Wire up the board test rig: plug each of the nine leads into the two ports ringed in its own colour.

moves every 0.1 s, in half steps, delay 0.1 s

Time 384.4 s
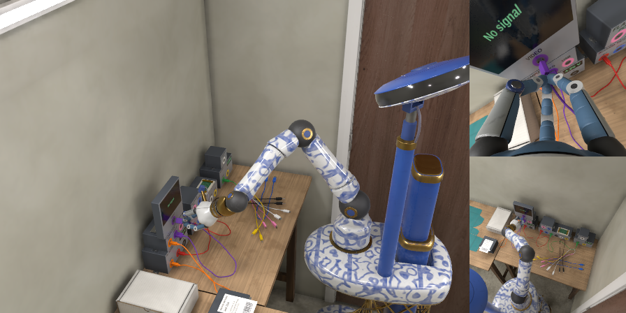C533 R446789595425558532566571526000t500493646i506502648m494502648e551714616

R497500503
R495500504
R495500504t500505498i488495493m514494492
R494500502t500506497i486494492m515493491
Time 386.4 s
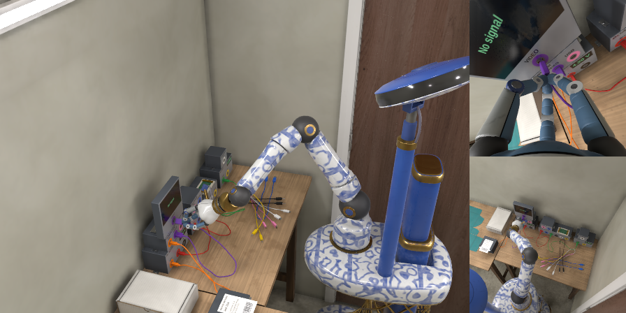C533 R445789596420557519559580508000t500493646i506503648m494503649e554712621

Rt500508496i482491489m519490488
Rt500509495i481490487m520489486
R495500504500500500500t500511494i479489486m522488485e497504509
R495500504492500502500
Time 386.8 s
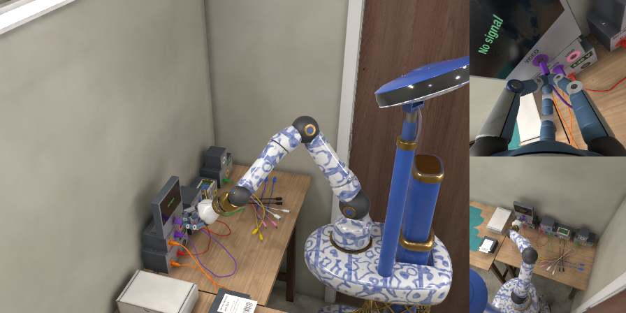C533 R445789596420557519559580508000t500493645i506503648m495503649e554712621

R495500506481500506500
R497500505473500508500
R497500505468500510500
R495500506466500513500
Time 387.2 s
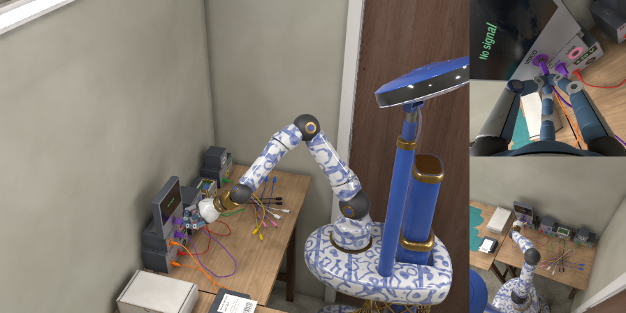C533 R445789596418556511556583496000t500494645i506502648m495502649e555713625

R495500506466500513500
R495502506466500511500
R495502506464500511500
R496502508464500511500
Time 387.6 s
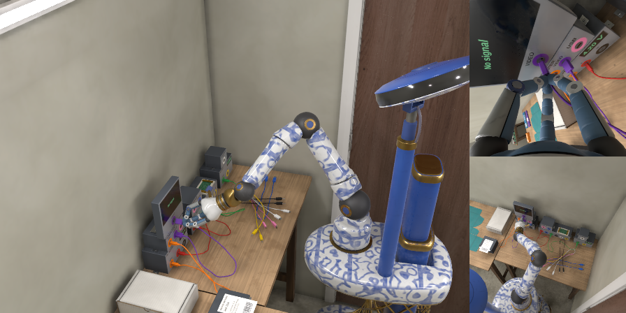C533 R445790596414550498549584476000t500494645i506503648m495502649e557716634

R496500508464500513500
R495502506466500513500
R495502506466500513500
R495502506468500512500
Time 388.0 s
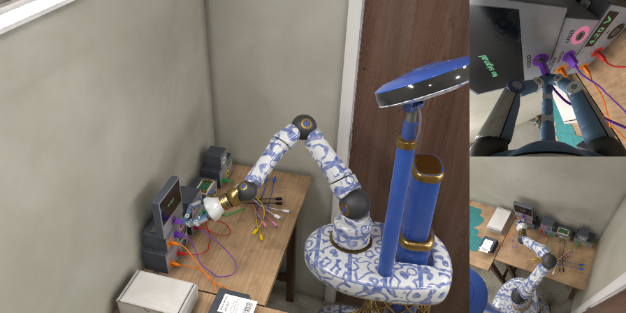C533 R446790596410541487542579456000t500494645i506503648m495503649e557726650

R495500506472502511500
R495500504479502507500
R494500502487500504500t500509495
R495500504
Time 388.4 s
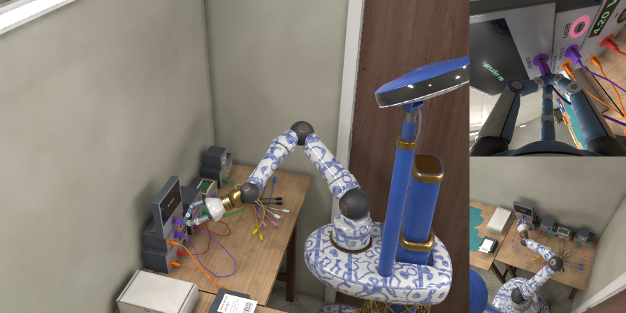C533 R446790596408533480538572442000t500494645i506503648m495503649e557740661

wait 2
R493500504
R491500505
Ri480489486
R490500507
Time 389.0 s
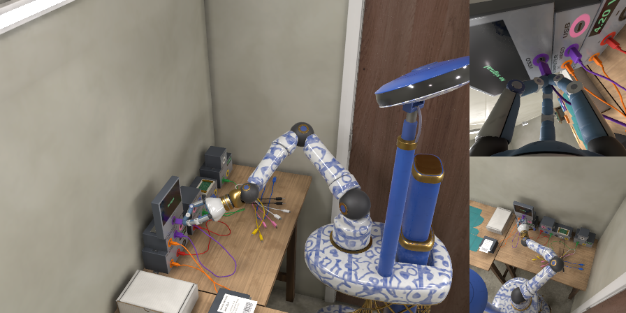C533 R446790596407532479538571441000t500494645i506503648m495503649e557742663

hold
hold
hold
R495500504
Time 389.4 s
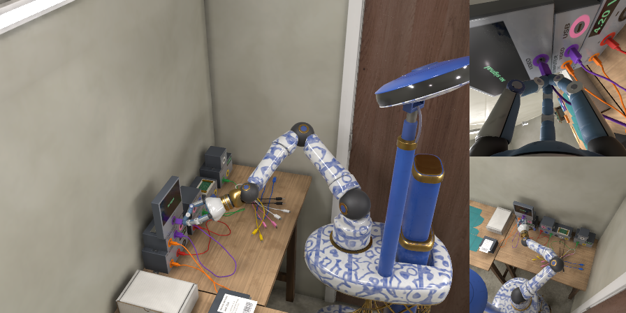C533 R446790596408532479538571441000t500495645i506503648m495503649e557742663

R502500499501502502500
R506500494501508502500
R508500487500516500500
R507500481500526500500t500506497i484492490m517491489
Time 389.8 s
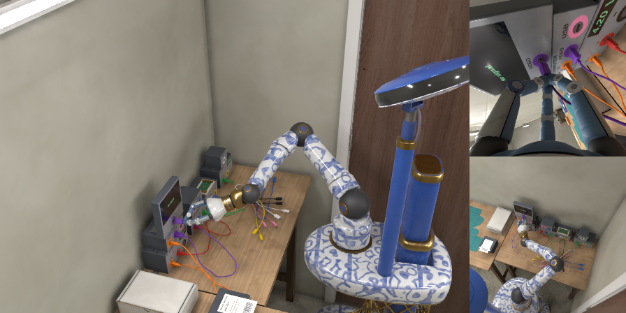C533 R446790596407531483535572440000t500494645i506502648m495502649e557742663

R498500482502534499500t500502499i489494494m513493493
R492500482502538499500t500503499i488494493m514493492
R491498480502538499500t500505497i486493491m515492490
R493498483500534500500t500507496i484492490m517491489
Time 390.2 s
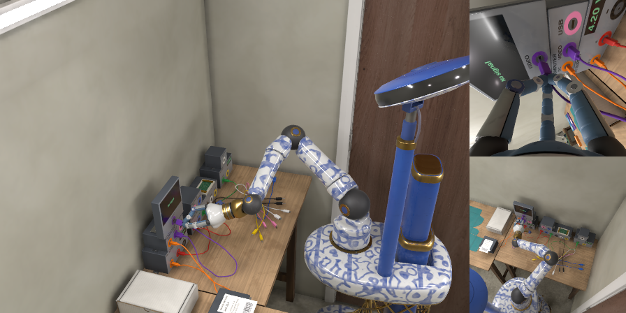C533 R446790593405531505520572433000t500493646i506503648m494502649e548739654

R494500487500530500500t500509495i482491488m519490487
R495500491500520500500t500510495i481490487m520489486
R498498494502512499500t500511495i479489486m522488485
hold
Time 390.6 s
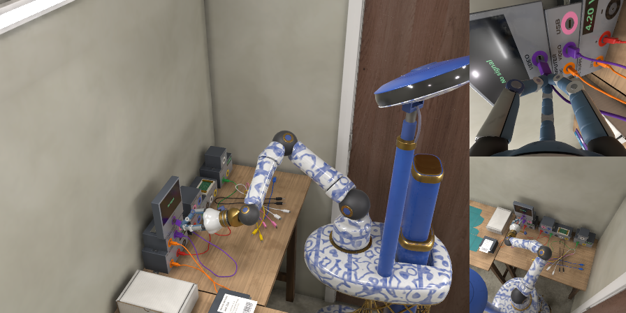C533 R445789591407531521508572431000t500493645i506502648m495502649e539739643

hold
R500500500t500507496i484492490m517491489
Rt500503498i488494493m513493492
hold
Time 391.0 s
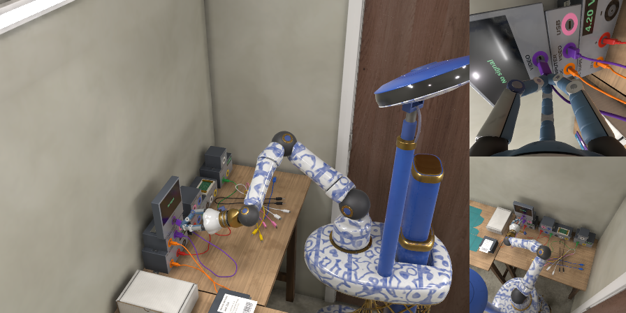C533 R445789591408531523507572431000t500494645i506502648m495502649e538739642

R501500504499492498500t500504498
R504500507501484497500t500506498i487494493m514493492
R508498512505476496500t500507497i485493491m516492490
R508498512509468495500t500508496i484492490m518491489
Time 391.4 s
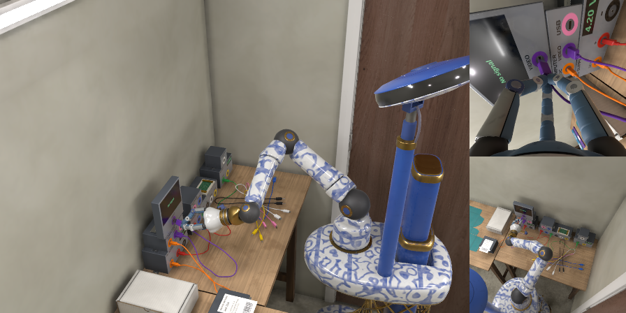C533 R445789591407532516513573432000t500493646i506502649m494502649e541738645

R509496516509462495500t500509495i482491488m519490487
R508496518509460495500t500510495i480490487m521489486
R508498518509460495500t500511494i479489485m522488484
R505498517510462497500
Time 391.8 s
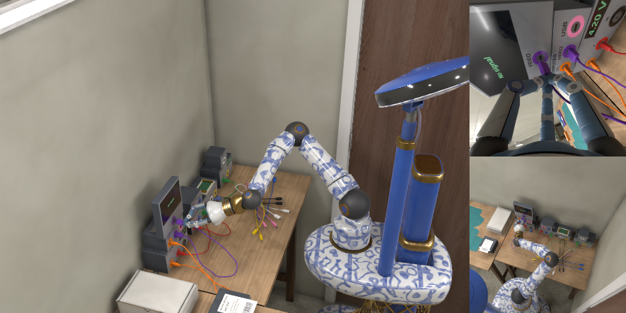C533 R447789594407536494532576444000t500493645i506502649m495502649e551736654

R504498520510462497500
R502498520510460497500t500509495i481491488m520490487
R500496521510460499500t500510494i480490486m521489485
R500496519511460501500t500511494i479489486m522488485
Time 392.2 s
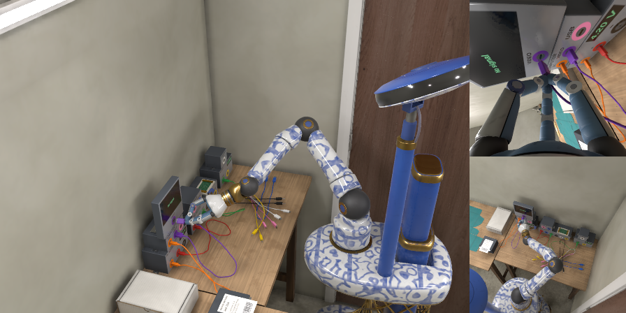C533 R448789597412539472548578460000t500494645i506502648m495502649e561735661

R499498517508464499500
R499500515508468499500t500509496i481491488m520490487
R498500513506474500500t500505498i486494492m515493491
R499500509504482501500t500504498i488495493m513494492
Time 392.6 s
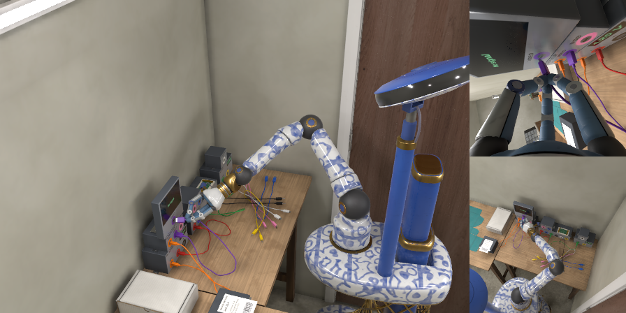C533 R448789600422542454556580479000t500494646i506502648m495502649e565733662

R499498504503490501500i488494493
hold
R500500500500498500500t500506497i486493492m515492491
Rt500507496i484492490m517491489
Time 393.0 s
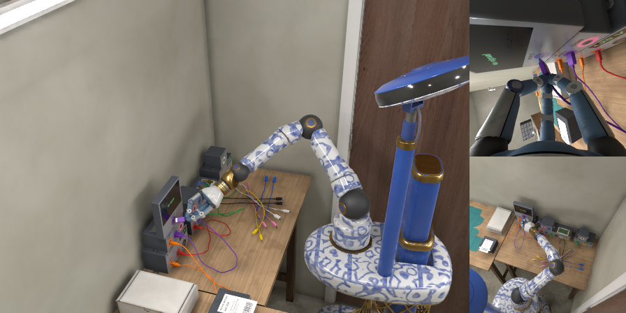C533 R448789601424542450556581484000t500493646i506503649m494502649e565733662

Rt500509496i483491489m519490488
Rt500510495i481490488m520489487
Rt500512494i479489485m523488484
R497506505
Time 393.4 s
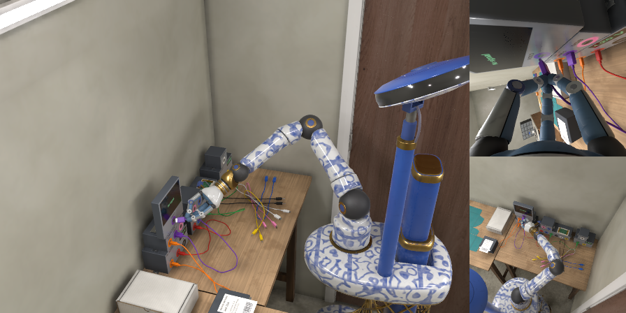C533 R448789601425543450556581484000t500493646i506502649m495502649e565733662

R495510510
R496508508t500507496i484492490m518491489
R499504504t500504498i488494493m513493492
hold
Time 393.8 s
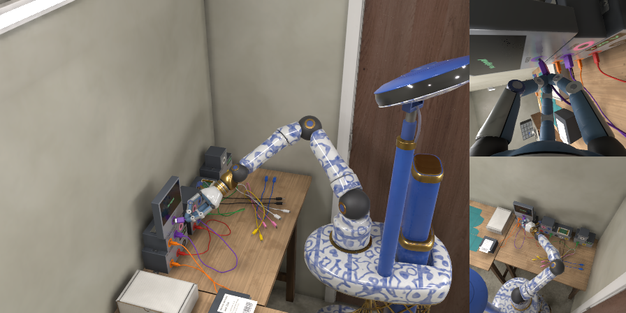C533 R447791602425543450557581484000t500494646i506502649m495502649e564735663

hold
Ri487494492m514493491
Rt500507496i485493491m516492490
Rt500509495i483491489m519490488
R497498499t500510495i481490488m520489487
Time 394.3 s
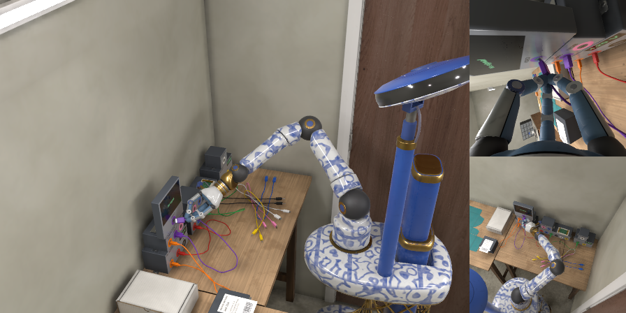C533 R447791603425543450557581484000t500493646i506502649m494502649e564735663

Rt500511494i480489486m522488485
R497498499i479489485m522488484
R498498501
R498498501t500507496i484492490m518491489
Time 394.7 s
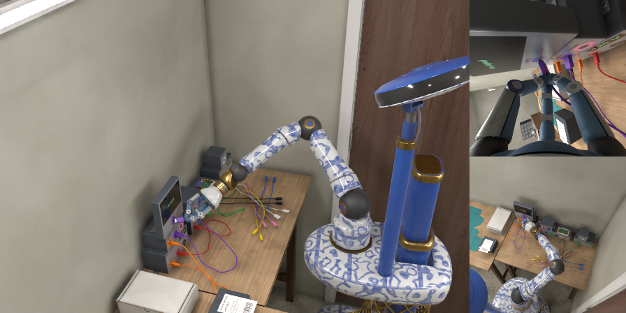C533 R447791602425543450556581484000t500493646i506502648m495502649e564735663

R498498501t500504498i488495493m513494492
R498496501
hold
Rt500506497i486493492m515492491
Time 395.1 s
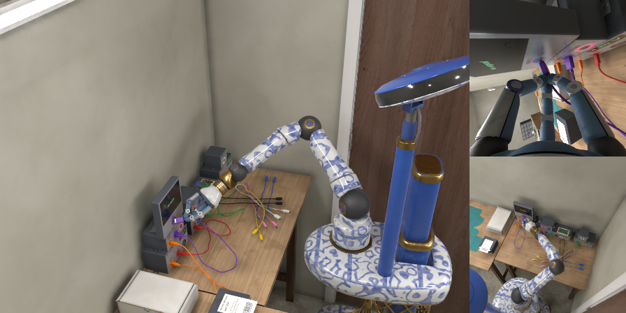C533 R446790603425543450557581484000t500492646i506502649m494502649e564734662

R497498499t500508496i484492490m517491489
Rt500509496i483491489m519490488
R500498500t500510495i481490488m520489487
Rt500511494i480489486m522488485
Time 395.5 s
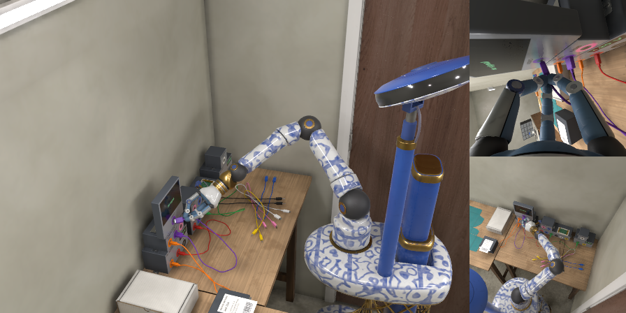C533 R446790602425543450557581484000t500493646i506502649m495502649e564734662

Rt500512493i479489485m522488484
hold
R500500500501502502500t500508496i483492489m518491488
R500502500498508507500t500504498i488495493m513494492
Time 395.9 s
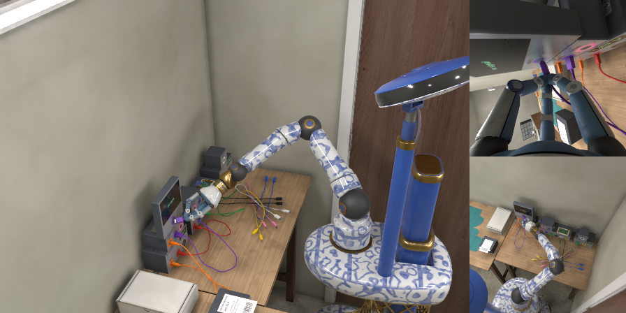C533 R446790602425543450556581484000t500494645i506502648m495502649e564734662

R501502497496516514500
R502502499497520518500
R504502499497520518500t500506497i486493492m515492491
R502502499497518516500t500507496i484492490m517491489
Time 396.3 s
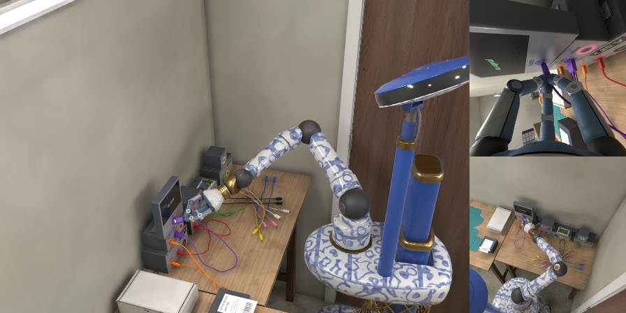C533 R446790602416534458546586477000t500493646i506503649m494503649e565742668

R502502499496514514500t500509496i483491489m519490488
R502500499497510509500t500510495i481490488m520489487
R500500500497506505500t500511494i479489486m522488485e497518505
R499500498i479489485m522488484
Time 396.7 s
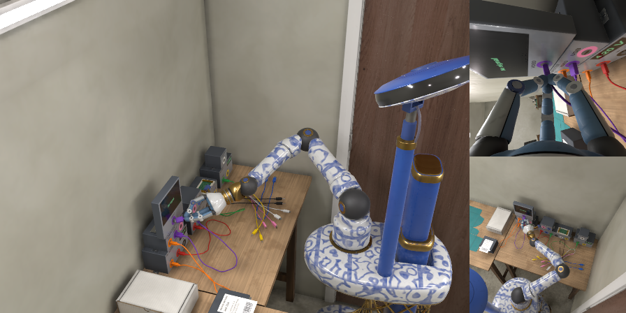C533 R447790602410526465537588471000t500493646i506502649m495502649e564754673

hold
Rt500511494
Rt500508496i483492489m518491488
Rt500504498i488495493m513494492
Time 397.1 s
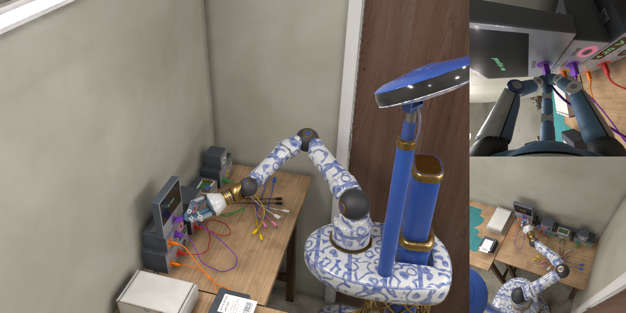C533 R446790602410525466536589471000t500494645i506502648m495502649e564754673

hold
R499500498501504502500
R501500496500510500500t500506497i486493492m515492491
R502500493500516500500t500507497i485492491m517491490
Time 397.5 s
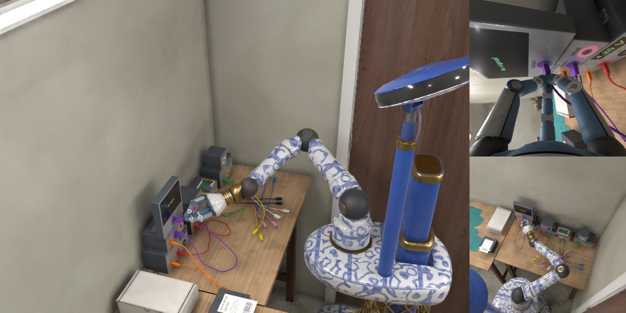C533 R447790602409525467535589470000t500493646i506503648m494502649e564755673

R503502491502520499500t500508496i483491489m518490488
R503502489502522499500t500510495i481490488m520489487
R502502487500524500500t500511494i480490486m521488485
R500500487500522500500t500512493i479489485m522488484
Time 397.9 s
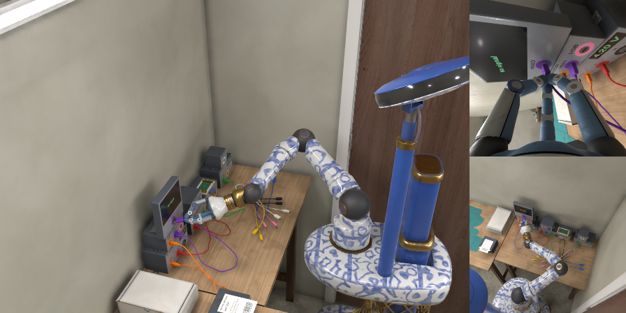C533 R447790600405525481531589466000t500493646i506502648m495502649e560753671

R501500489500520500500
R501500491500516500500t500510494i480490486m522489485
R500502494500512500500t500507497i484493491m517492490
Rt500504498i488495493m513493492
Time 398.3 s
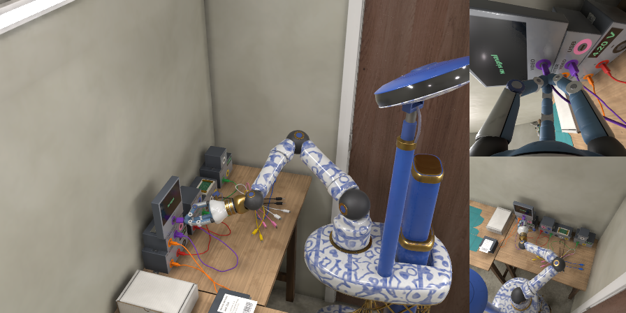C533 R447790599403525493526589462000t500494645i506502648m495502649e554752667

hold
Ri487494493m514493492
Rt500507497i485493491m516492490
Rt500508496i483492490m518491489
R497498499500504500500t500510495i481490488m520489487
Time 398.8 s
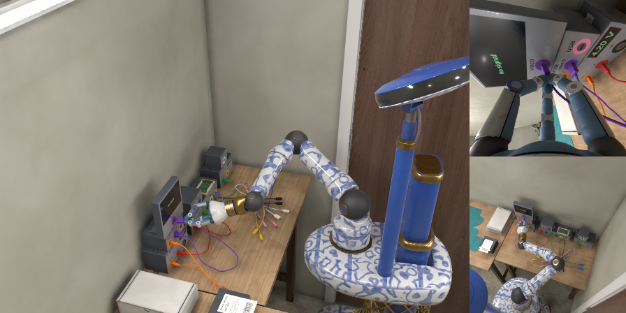C533 R447791599403525494525589462000t500493646i506502649m495502649e553752666

R496498495500510500500t500511494i480489486m521488485
R493500492500514500500t500512493i479489485m522488484
R493500490500518500500
R493498490500518500500t500511494
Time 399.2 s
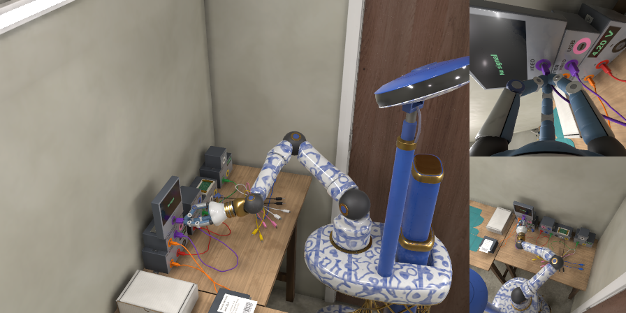C533 R446790598403525500523589460000t500493645i506502648m495502649e549752663

R493498490502518499500
R493500492502516499500
R494500494500512500500
R495500497500508500500
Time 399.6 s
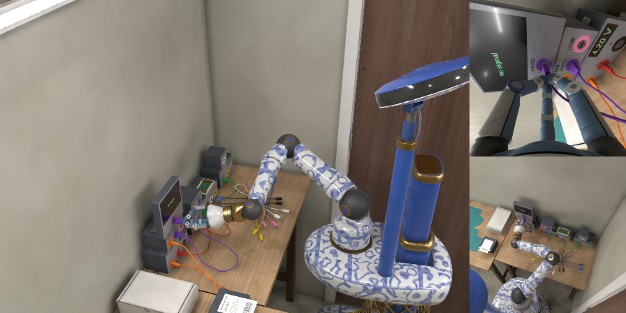C533 R446790596404525512518589458000t500494645i506502648m495502649e543751657

hold
hold
R495500504
R493500504t500517489i471485477m530484476
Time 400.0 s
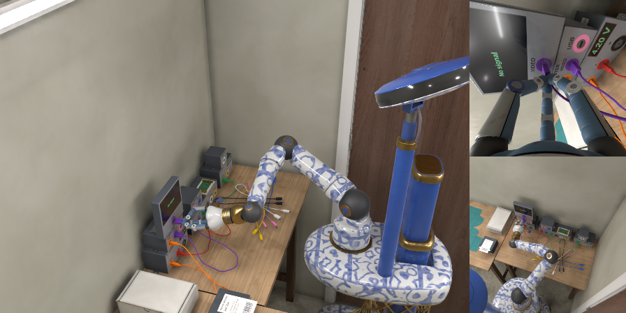C533 R445790595404525515517589457000t500494645i506502648m495502649e541751655

R490500503t500523485i465482469m536481467
R490500503t500523484i465481468m536480466
R489502504
R489500506
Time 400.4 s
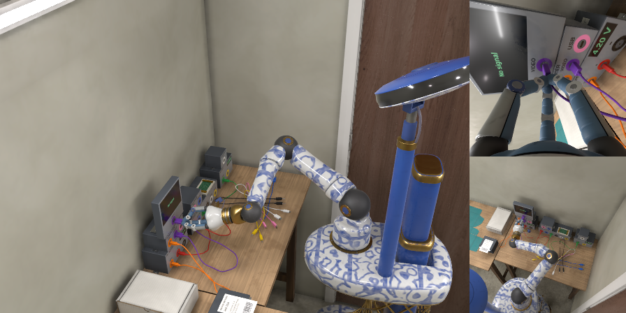C533 R445790595404525515517589457000t500495645i506502648m495502649e541751655

R489500506
hold
hold
hold
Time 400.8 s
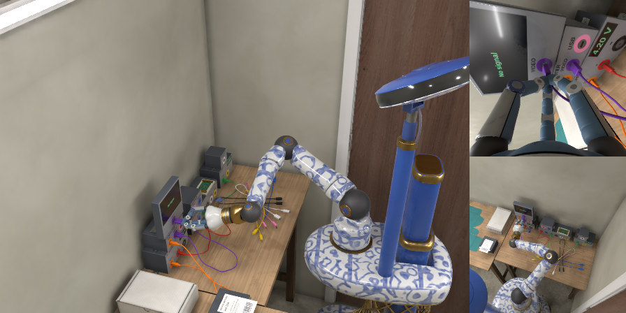C533 R445790595404525515517589457000t500495644i505503648m495502649e541751655

hold
hold
R488500508t500524483i463478463m540478460
R486500509t500526480i461477458m542477455
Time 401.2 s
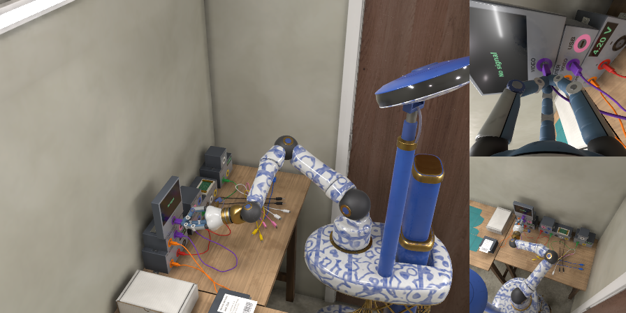C533 R445790595404525515517589457000t500495644i505503648m495502649e541751655

R485500511i461477457m542476454
R483502512t500526480
R483502512
R481502512
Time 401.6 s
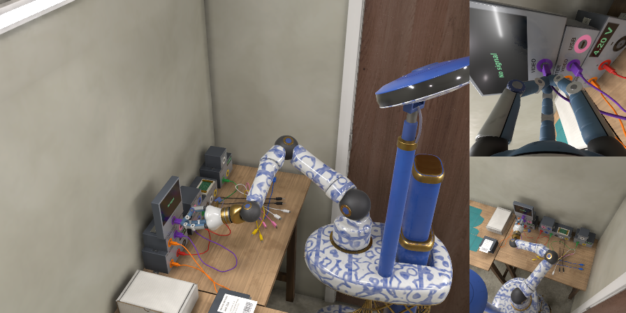C533 R444790596404525514517589457000t500496643i505503648m494502649e541751655

hold
hold
R483502512
hold
